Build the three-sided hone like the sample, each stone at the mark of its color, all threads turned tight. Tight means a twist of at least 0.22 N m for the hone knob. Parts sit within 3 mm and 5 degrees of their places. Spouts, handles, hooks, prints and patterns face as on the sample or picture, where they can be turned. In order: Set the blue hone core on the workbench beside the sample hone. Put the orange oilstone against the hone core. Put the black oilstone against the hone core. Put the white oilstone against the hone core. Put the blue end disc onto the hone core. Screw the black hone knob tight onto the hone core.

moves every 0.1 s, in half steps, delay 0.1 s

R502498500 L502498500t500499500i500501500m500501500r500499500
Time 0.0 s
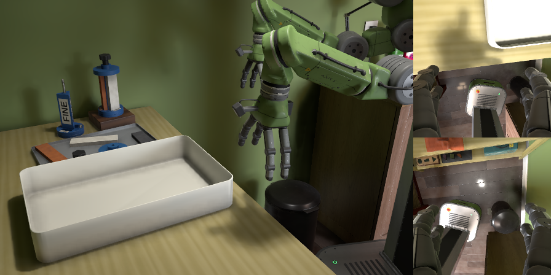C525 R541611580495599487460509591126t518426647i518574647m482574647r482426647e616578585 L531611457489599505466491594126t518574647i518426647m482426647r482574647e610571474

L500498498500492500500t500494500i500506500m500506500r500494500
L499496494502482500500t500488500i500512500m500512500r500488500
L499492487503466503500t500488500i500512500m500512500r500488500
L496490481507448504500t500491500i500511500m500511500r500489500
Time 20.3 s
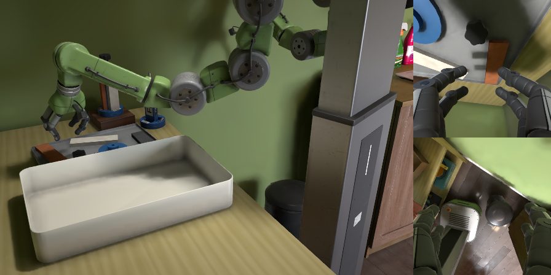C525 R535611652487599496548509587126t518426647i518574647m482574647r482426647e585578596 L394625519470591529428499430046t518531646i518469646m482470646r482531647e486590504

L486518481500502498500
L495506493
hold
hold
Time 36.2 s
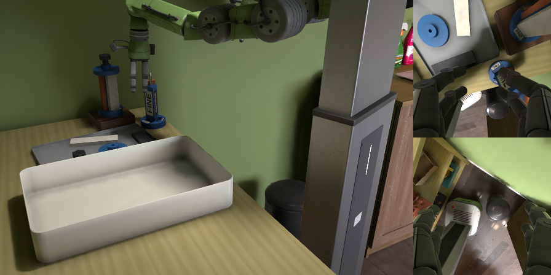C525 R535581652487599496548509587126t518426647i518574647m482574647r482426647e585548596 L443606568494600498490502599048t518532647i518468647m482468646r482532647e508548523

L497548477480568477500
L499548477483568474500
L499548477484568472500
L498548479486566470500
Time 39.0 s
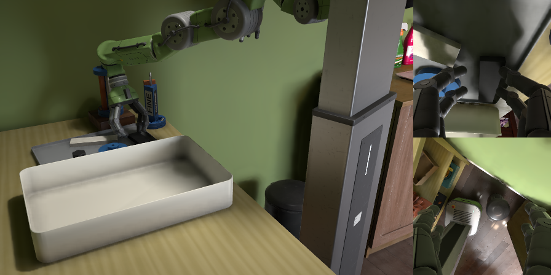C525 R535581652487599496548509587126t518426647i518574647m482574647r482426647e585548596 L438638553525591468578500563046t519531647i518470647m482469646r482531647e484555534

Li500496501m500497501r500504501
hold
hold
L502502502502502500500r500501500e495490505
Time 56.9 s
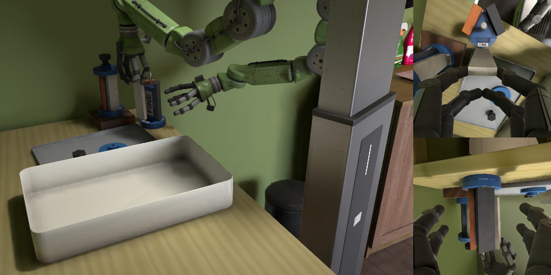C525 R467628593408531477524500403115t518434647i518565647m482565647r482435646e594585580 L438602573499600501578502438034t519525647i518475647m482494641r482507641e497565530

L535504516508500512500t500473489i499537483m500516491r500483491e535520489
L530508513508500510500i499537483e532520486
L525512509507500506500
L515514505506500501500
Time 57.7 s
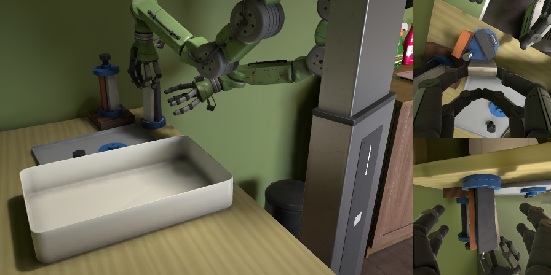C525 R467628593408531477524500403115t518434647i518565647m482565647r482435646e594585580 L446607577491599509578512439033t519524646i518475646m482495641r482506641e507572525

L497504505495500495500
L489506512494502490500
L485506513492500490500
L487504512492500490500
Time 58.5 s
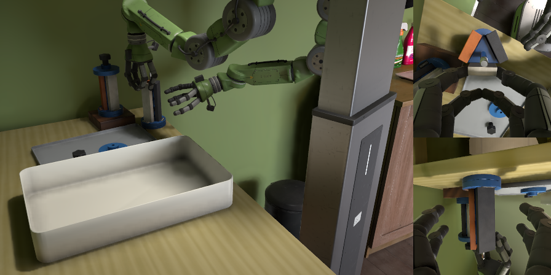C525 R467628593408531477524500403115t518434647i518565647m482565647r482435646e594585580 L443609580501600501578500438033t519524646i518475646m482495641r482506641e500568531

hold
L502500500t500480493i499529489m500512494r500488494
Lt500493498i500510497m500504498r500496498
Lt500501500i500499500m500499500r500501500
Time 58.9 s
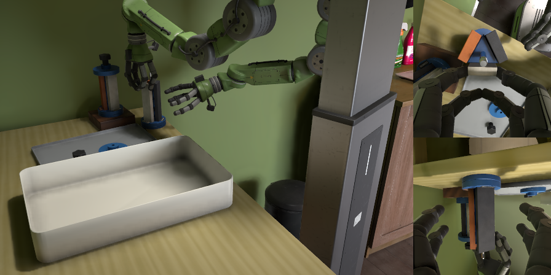C525 R467627593408531477524500403115t518434647i518565647m482565647r482435646e594585580 L443609580501600502578501438034t519525646i518475646m482495641r482506641e500568531

L502498498t500501500i500499500m500499500r500501500
Lt500502500i500499500m500498500r500501500
Lt500502500i500498500m500498500r500502500
Lt500505500i500495500m500492501r500508501
Lt500507500i500493500m500482504r500518504
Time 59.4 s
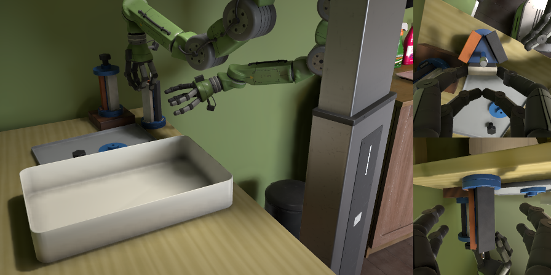C525 R467627593408531477524500403115t518434647i518565647m482565647r482435646e594585580 L443609580501600502578501438039t519528647i518472647m482492641r482508641e500568531

Lt500505500i500495500m500480504r500519504
Lt500501500i500499500m500484504r500516504
Lt500498500m500490502
Li500502500r500505501
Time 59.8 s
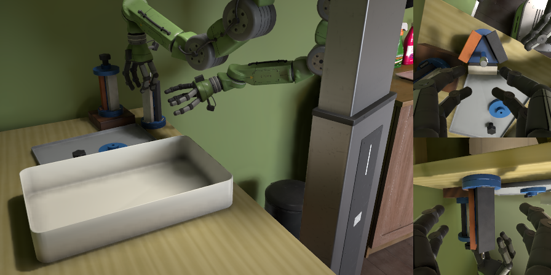C525 R467627593408531477524500403115t518434647i518565647m482565647r482435646e594585580 L443609580501600502578501438050t519533647i518467647m482474645r482526646e500568531

hold
hold
hold
L501484496t500499500i500501500
L498468491
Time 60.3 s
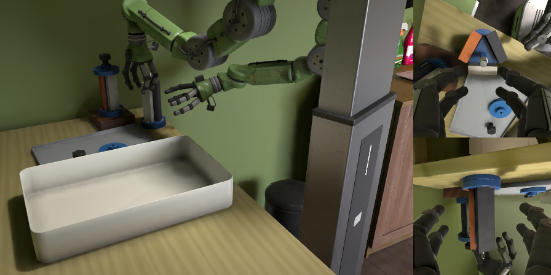C525 R467628593408531477524500403115t518434647i518565647m482565647r482435646e594585580 L443609580501600502578501438047t519531647i518468647m482469646r482531647e500568531

L492450482501504504500
Re498502502 L487444466502512509500e503474484
L482458443508526520500e527498461
L478486422509540533500e548528437
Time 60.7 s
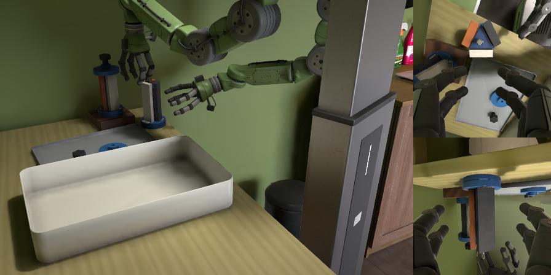C525 R467628593408531477525500403115t518434647i518565647m482565647r482435646e594586580 L440599575496600504574506433045t519531647i518469647m482469646r482531647e500564529

R502498498502500500500e500502500 L475512407506550538500e562548432
Re496496501 L474530404500556539500e567554435
L475548409492558537500
L476560413485556533500
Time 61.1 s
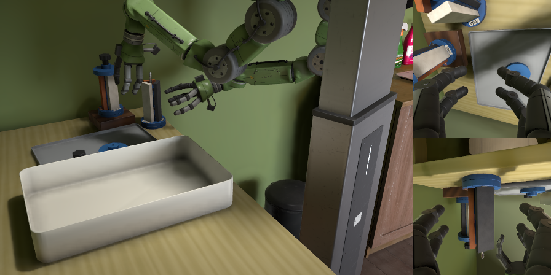C525 R467627593408531477525501403115t518434647i518565647m482565647r482435646e594586580 L434602556472595513540524412045t519531647i518469647m482469646r482531647e512572516

L477568417478556528500
L479570420474554525500
L481566426475548521500
L483558437478540518500
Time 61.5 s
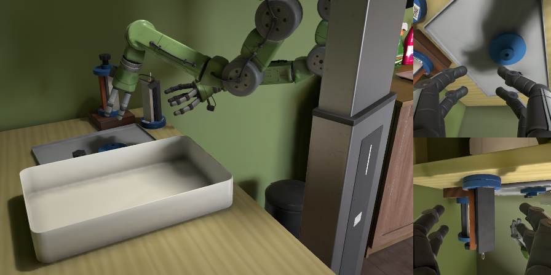C525 R467628593408531477525500403115t518434647i518565647m482565647r482435646e594586580 L428617538460591513498513401045t519531647i518469647m482469646r482531647e524578508

L487544454481528512500
L492528470486518509500
L497514485493510505500
hold
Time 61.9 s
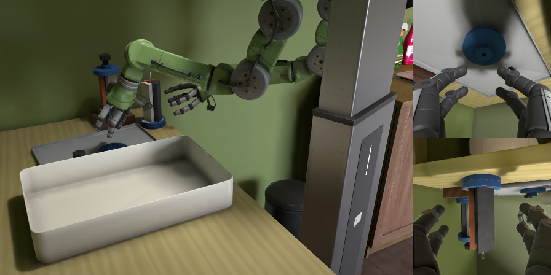C525 R467628593408531477525500403115t518434647i518565647m482565647r482435646e594586580 L426625529455588510478500402045t519531647i518469647m482469646r482531647e529580506

hold
hold
L498514500
L496530501500500502500
L493540503
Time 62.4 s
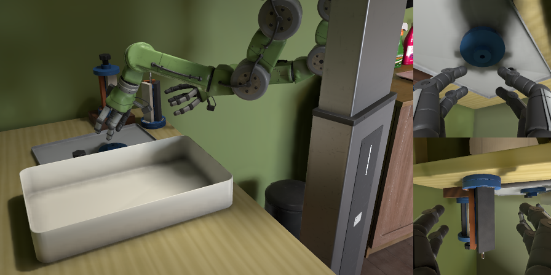C525 R467627593408531477524500403115t518434647i518565647m482565647r482435646e594586580 L425627529454588510478500403045t519531647i518469647m482469646r482531647e529580506

L496542501
L498538500
L500528500
L502514500
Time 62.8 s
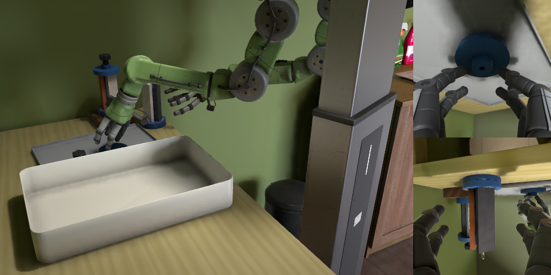C525 R467628593408531477524500403115t518434647i518565647m482565647r482435646e594586580 L424636530454588510478500403045t519531647i518469647m482469646r482531647e528581506

hold
hold
Lt500497500i500503500m500502500r500497500
Lt500492500i500509500m500508500r500492500
L502500498t500489500i500511500m500512500r500488500
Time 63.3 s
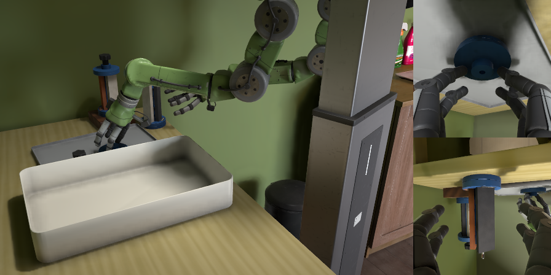C525 R467628593408531477525500403115t518434647i518565647m482565647r482435646e594586580 L424637530454588510478500403043t519529647i518470647m482470646r482530647e528581506

Lt500492498i500512497m500512497r500488497
Lt500499500i500501500m500501500r500499500
Lt500501500m500502501r500498501
L502498500t500487496i500517495m500513496r500486496
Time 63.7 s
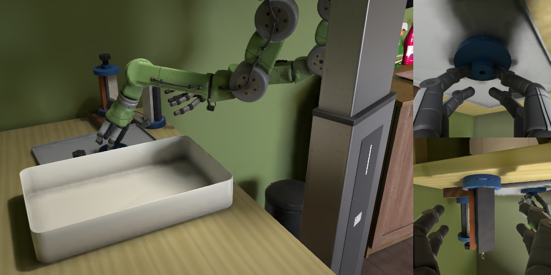C525 R467628593408531477525500403115t518434647i518565647m482565647r482435646e594586580 L424637530454588510478500403031t519524647i518476647m482480645r482520645e528581506

Lt500474489i500534484m500532485r500468484
Lt500466483i500545474m500540475r500459474
Lt500471486i500540478m500524485r500476485
Lt500475489i500536483m500517492r500483492
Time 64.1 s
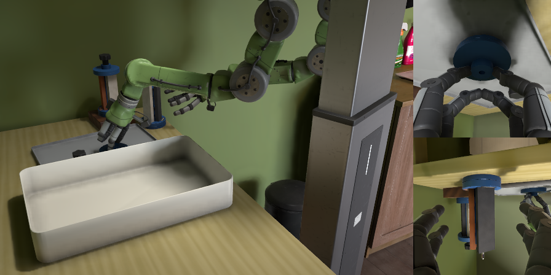C525 R467628593408531477525500403115t518434647i518565647m482565647r482435646e594586580 L424637530454588510478500403026t519521646i518478646m482495640r482505640e528581506

Lt500478492i500531487m500513495r500487495
Lt500481493i500528489m500510496r500490496
L502494500t500479492i500531487m500513494r500487494
L502480500t500468484i500544475m500526483r500475483
L502464500t500466482i500547472m500529480r500472480
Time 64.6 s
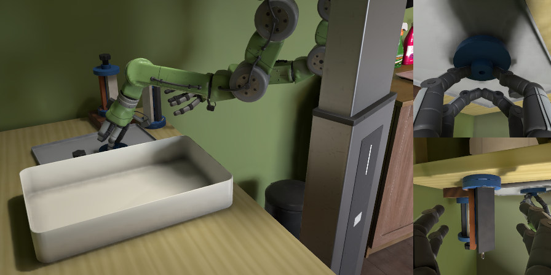C525 R467628593408531477524500403115t518434647i518565647m482565647r482435646e594586580 L424636530454588510478500403027t519521646i518478646m482494642r482505641e528581506

L503444503t500464481i500548471m500530479r500471479
L507430508t500465481
L512422519500502500500
L520422531
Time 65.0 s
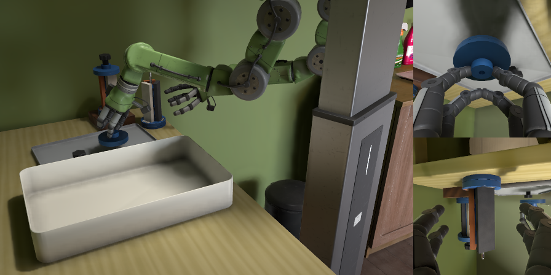C525 R467628593408531477525500403115t518434647i518565647m482565647r482435646e594586580 L424624531454588510478500403025t519520646i518478646m482495641r482505641e528580506

L529416547500504500500
L536410561500504500500
L540408570500504500500
L543412577500506500500
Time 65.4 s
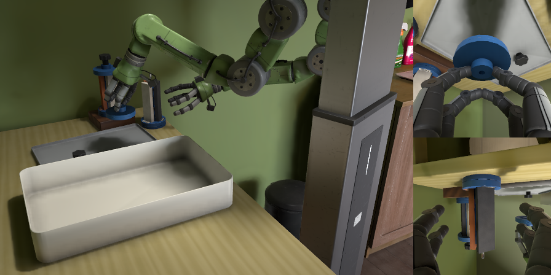C525 R467628593408531477524500403115t518434647i518565647m482565647r482435646e594586580 L431607542454588511475499403025t519520646i518478646m482495641r482505641e527578507

L546420582500506498500
L549428584500506498500
L549444584
L546460582502504498500
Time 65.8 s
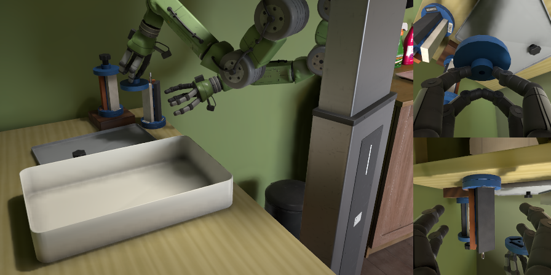C525 R467628593408531477524500403115t518434647i518565647m482565647r482435646e594586580 L440591559454588513471499404025t519520646i518478646m482495641r482505641e523574511

L535474563
L524482540
L512490519500502500500
hold
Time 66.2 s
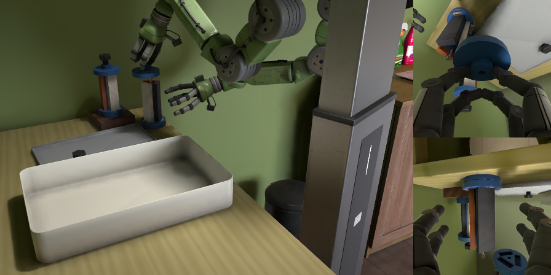C525 R467628593408531477524500403115t518434647i518565647m482565647r482435646e594586580 L446586571455588514470500405025t519520646i518478646m482495641r482505641e521572515

L502498498
hold
hold
hold
L503498505500492500500
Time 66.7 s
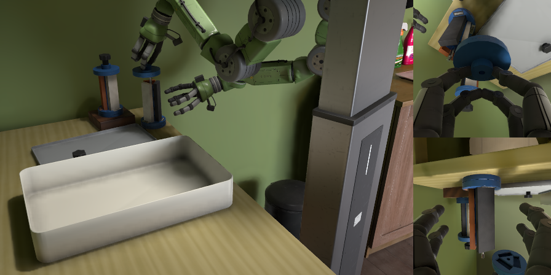C525 R467628593408531477525500403115t518434647i518565647m482565647r482435646e594586580 L446586571455588514470500405025t519520646i518478646m482495641r482505641e521572516

L502498511500484500500
L502498519500472500500
L502500527500462500500
L503500531498454500500
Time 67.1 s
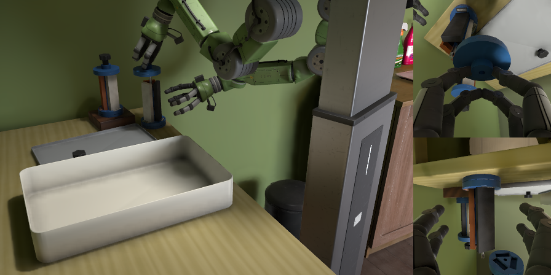C525 R467628593408531477524500403115t518434647i518565647m482565647r482435646e594586580 L446586574453588507484500401025t519520646i518479646m482495641r482505641e519571519

L503500533498452500500
L503500535500450500500
L503504533502450500500
L503506531502452500500
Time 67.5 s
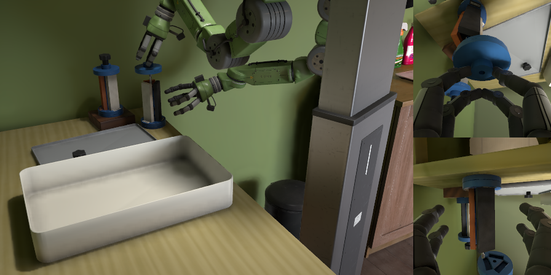C525 R467628593408531477524500403115t518434647i518565647m482565647r482435646e594586580 L446586581454588490520499402025t519520646i518478646m482495641r482505641e514567529

L504506528500458500500
L504502521500470500500
L503502513500480500500
hold
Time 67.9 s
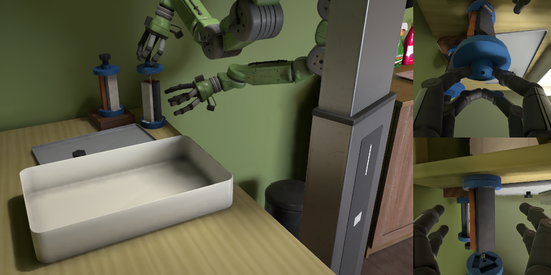C525 R467628593408531477524500403115t518434647i518565647m482565647r482435646e594586580 L447588586459588478546499411025t519520646i518479646m482495641r482505641e510563539

L502498500502496500500
hold
hold
hold
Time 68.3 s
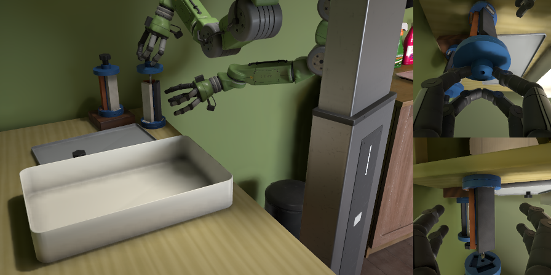C525 R467628593408531477525500403115t518434647i518565647m482565647r482435646e594586580 L447588587459588477549500413025t519520646i518479646m482495641r482505641e510562540

hold
L501498496
hold
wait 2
L502502498
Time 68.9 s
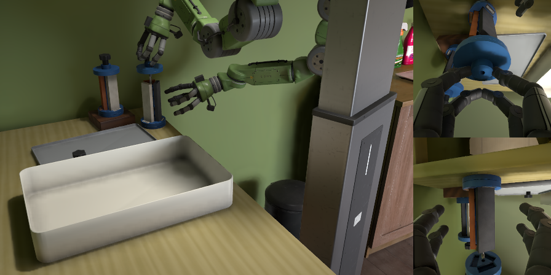C525 R467628593408531477525500403115t518434647i518565647m482565647r482435646e594586580 L447588586459588477549500413025t519520646i518479646m482495641r482505641e510562540

L502506498498500500500
L502508498498498500500
L502510498
L502510498
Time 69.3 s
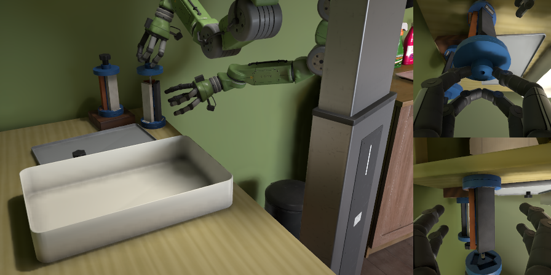C525 R467628593408531477524500403115t518434647i518565647m482565647r482435646e594586580 L447590586460588475550499413025t519520646i518479646m482495641r482505641e510562540

L502510498
L502510498
L502510498
L502508500
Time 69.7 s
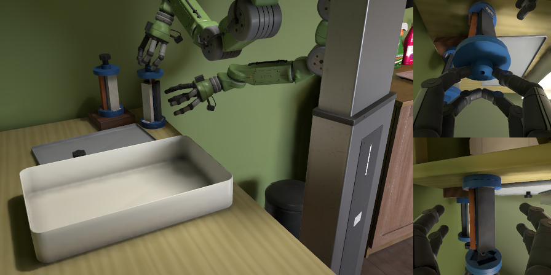C525 R467628593408531477524500403115t518434647i518565647m482565647r482435646e594586580 L447592586460588475550499413025t519520646i518478646m482495641r482505641e510564540

L502508500
L502510498
L502510498
L502510498
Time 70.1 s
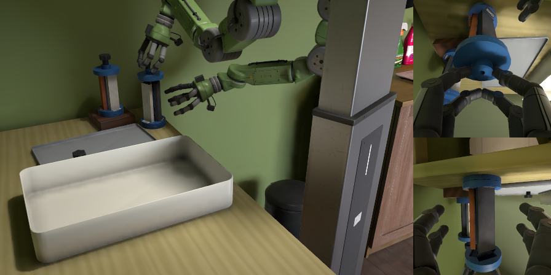C525 R467628593408531477525500403115t518434647i518565647m482565647r482435646e594586580 L447595586460588476550499413025t519520646i518479646m482495641r482505641e510565539

L502510498
L500510498
L500510498
L502510498
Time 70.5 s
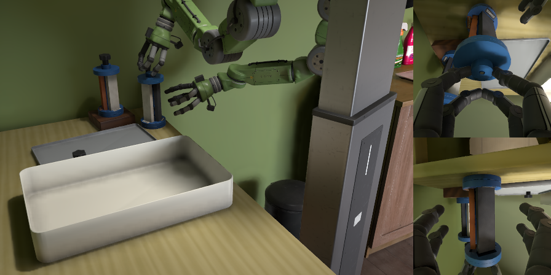C525 R467628593408531477524500403115t518434647i518565647m482565647r482435646e594586580 L447597586460588475550499413025t519520646i518478646m482495641r482505641e510566539

L502508498
L502510498
hold
L502502498
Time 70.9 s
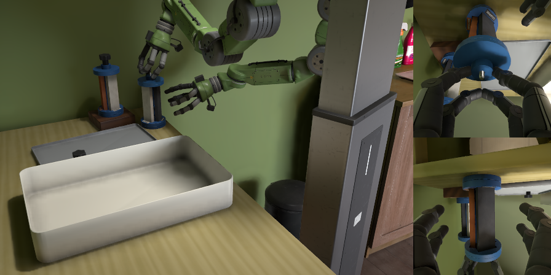C525 R467628593408531477524500403115t518434647i518565647m482565647r482435646e594586580 L447600586460588475550499413025t519520646i518478646m482495641r482505641e511567539

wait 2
Lt500466482i500546473m500528481r500472481
Lt500483493i500525491m500515492r500485492
Lt500501500i500501500m500501500r500499500
Li500499500m500499500r500501500
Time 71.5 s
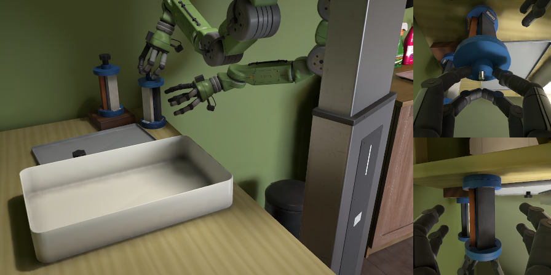C525 R467628593408531477524500403115t518434647i518565647m482565647r482435646e594586580 L447600586460588476550499413026t518521646i518478647m482495642r482505641e511568539

Lt500501500i500499500m500499500r500501500
Lt500501499i500499499m500499499r500501499
Lt500503500i500498500m500498500r500502500
Lt500509500i500492500m500485503r500515503
Lt500507500m500482504r500518504
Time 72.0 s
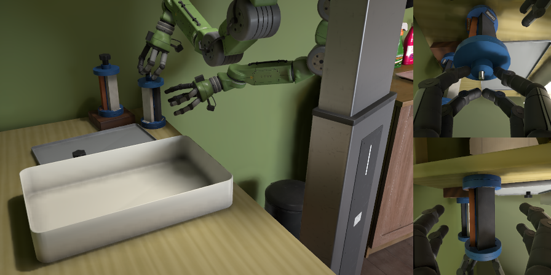C525 R467628593408531477525500403115t518434647i518565647m482565647r482435646e594586580 L447600586460588476550499413033t519524646i518475647m482492642r482508642e511568539

Lt500503500i500496500m500483504r500517504
Li500501500m500489502r500511502
Li500502500
hold
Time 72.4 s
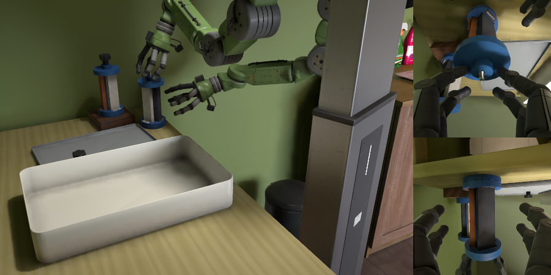C525 R467628593408531477525500403115t518434647i518565647m482565647r482435646e594586580 L447600586460588476550499413043t519529646i518470647m482473646r482526646e511568539

hold
R489500496t500504500i500497500m500497500r500504500 L495486495t500497500i500503500m500502500r500498500
R477500493t500510500i500491500m500491500r500510500 L490474490502500500500t500495499i500508498m500507499r500494499
R471498492t500512500i500488500m500488500r500513500 L480464477508498502500t500499500i500502500m500501500r500499500
R472500490t500509500i500488500m500488500r500513500 L472462461514498501500t500495499i500507498m500507499r500493499
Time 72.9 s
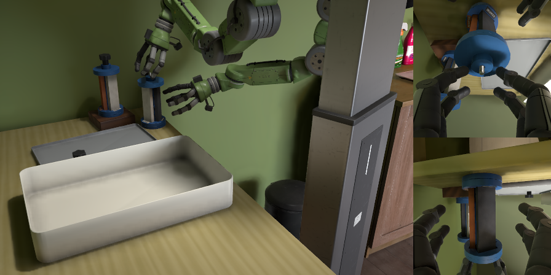C525 R465628592408530477525500403108t518438647i518562647m482562647r482438646e592585581 L446597586460588476550499413037t519527646i518473646m482474646r482526646e510567538

R470498489t500506500i500488500m500488500r500511500 L462474439523498499500t500500501i500498501m500498501r500502501
R470500489t500504500i500495500m500495500r500506500 L458492419531498499500
R470498489t500505500i500495500m500495500r500504500 L454508408533496497500t500502501i500497501r500503501
R471498492t500501500i500499500m500499500 L452516408532494495500
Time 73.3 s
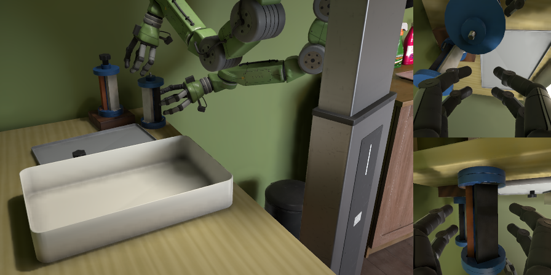C525 R458628590408531477525500403084t518448647i518548647m482549647r482452646e586585582 L438593574460591490551513415033t519525647i518475646m482476646r482525646e510570529

R473500492t500501500i500489500m500489500r500511500 L452526410528494492500
R475500494t500499500i500498500m500498500r500503500 L453532414523494491500e493512458
R486500497t500505500i500494500m500494500r500506500 L455536417515492487500e484504468
Rt500511500i500492500m500492500r500508500 L456540419509490486500e478498477
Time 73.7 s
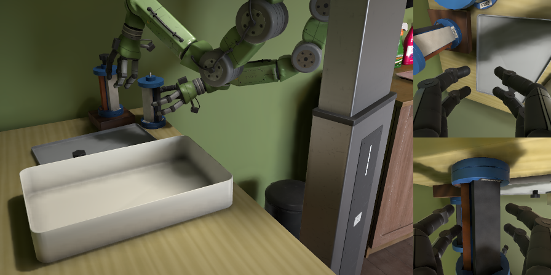C525 R452628589408531477525500403076t518450647i518542647m482542647r482459646e580584584 L428598556465594508555527421035t519526647i518474647m482474647r482526647e509575517

Rt500512500i500488500m500488500r500512500 L458544421506490483500
Rt500510500i500488500m500488500 L460548422502490482500
Rt500511500i500495500m500500499r500505500 L459552424496488481500
R502498500498500500500t500505500i500496500m500502500r500499500 L459556426492488480500
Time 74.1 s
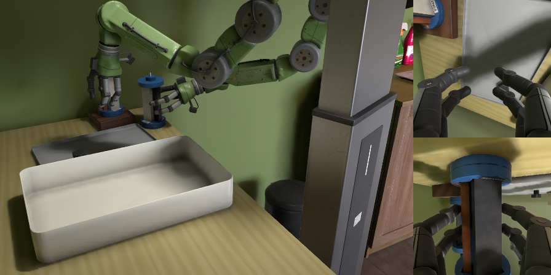C525 R451628589408531477525500403055t518462647i518533647m482535647r482467647e580584584 L419607539477597511564524427035t519526647i518474647m482474647r482526647e503574513

R500498500t500501500i500499500m500498500r500501500 L458554428492488482500
Rt500507498i500486497m500484497r500513497 L460552430492490482500
Rt500516495i500475492m500472493r500524493 L466548437491490484500
Rt500522493i500468488m500466489r500532489 L473540447493492486500
